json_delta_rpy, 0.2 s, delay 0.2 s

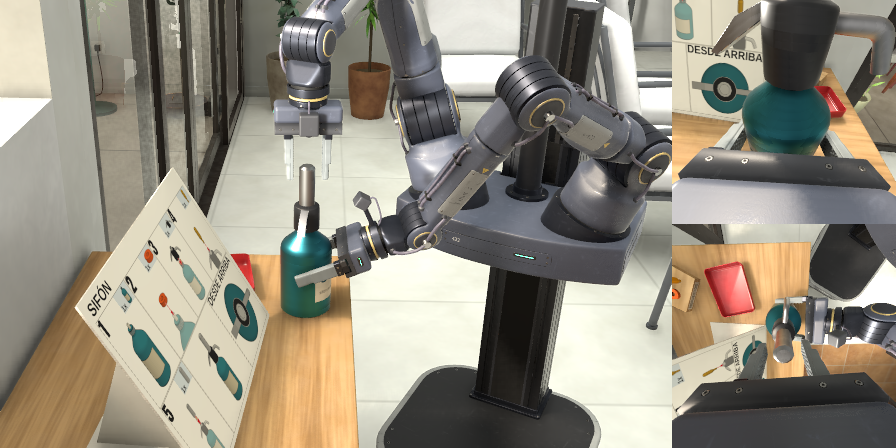R 439 -269 266, 0 1 -100, -54 84 1, 48. L 443 -274 83, 47 -80 -38, -86 -50 0, 89. Base. Camera 1546 359 773, -80 -41 -43, -47 88 3

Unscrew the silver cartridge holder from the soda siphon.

{"right": {"position": {"x": -0.2, "y": -0.1, "z": -2.0}}, "left": {"position": {"x": 0.4, "y": 0.5, "z": -1.8}, "grip": 0.71}}
